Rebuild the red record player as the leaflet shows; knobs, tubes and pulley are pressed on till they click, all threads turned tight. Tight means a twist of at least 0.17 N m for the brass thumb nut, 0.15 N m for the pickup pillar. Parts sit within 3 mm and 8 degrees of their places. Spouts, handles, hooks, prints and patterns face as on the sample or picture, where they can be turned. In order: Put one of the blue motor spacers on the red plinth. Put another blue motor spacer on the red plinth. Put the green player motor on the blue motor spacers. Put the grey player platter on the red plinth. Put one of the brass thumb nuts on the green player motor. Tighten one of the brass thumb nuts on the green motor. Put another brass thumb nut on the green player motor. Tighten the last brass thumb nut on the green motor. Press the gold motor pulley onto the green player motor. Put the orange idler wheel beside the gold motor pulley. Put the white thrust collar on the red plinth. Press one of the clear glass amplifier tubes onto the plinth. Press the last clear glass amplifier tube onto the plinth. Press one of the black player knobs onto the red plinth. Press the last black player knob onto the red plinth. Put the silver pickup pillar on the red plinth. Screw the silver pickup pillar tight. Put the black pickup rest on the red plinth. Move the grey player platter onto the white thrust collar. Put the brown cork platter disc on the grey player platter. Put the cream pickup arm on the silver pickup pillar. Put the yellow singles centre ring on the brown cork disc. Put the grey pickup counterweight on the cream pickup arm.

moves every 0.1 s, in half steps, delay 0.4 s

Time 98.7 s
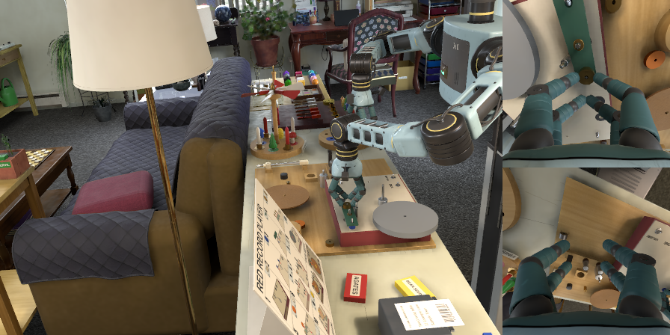C525 R582647636500600500534500406045t518470631i519531631m481530631r481469631e617593704 L555669547500600500403500523018t518517630i519483631m481493627r481507627e600602486

L480498489500348500500i500499500m500493502r500507502
L484500485500348500500m500491502r500509502
L488500480500348500500m500491502r500509502
L492500476500346500500t500496500i500504500m500499502r500501502
L497500475500346500500t500496501e511512494
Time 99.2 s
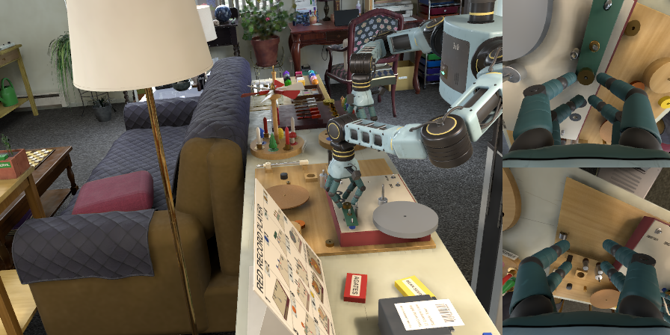C525 R582647636500600500534500406045t518470631i519531631m481530631r481469631e617593704 L552669547500600500407500463027t518521630i519479631m481489628r481511628e600604487

L501500476500354500500i500504500e511508491
L502502483500394500500t500501500i500501500m500499500r500501500
L503504491500450500500t500496498i500508498m500506498r500494498
L501504504500526500500t500491496i500515495m500514495r500487495
L500500514499588501500t500489496i500516494m500515494r500485494
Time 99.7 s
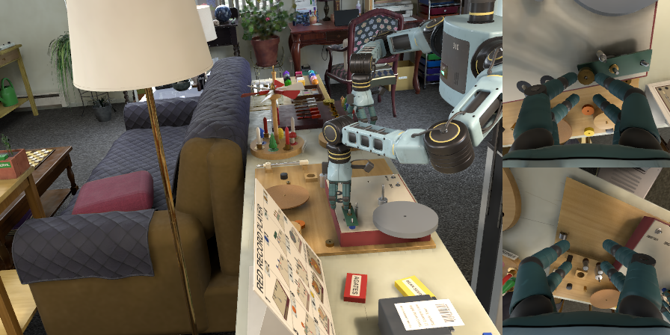C525 R582647636500600500534500406045t518470631i519531631m481530631r481469631e617593704 L549669543500600500488500401022t518518631i519481631m481482631r481518631e602608487

L502500521500630500500t500495498i500509496m500505498r500495498
L506500523500646500500t500496499i500508497m500498501r500502501
L512500522500652500500t500494498i500510496m500499500r500501500
L516498521501652501500t500493498i500512496m500502499r500497499
L520498517501654501500t500491497i500514495m500505498r500495498
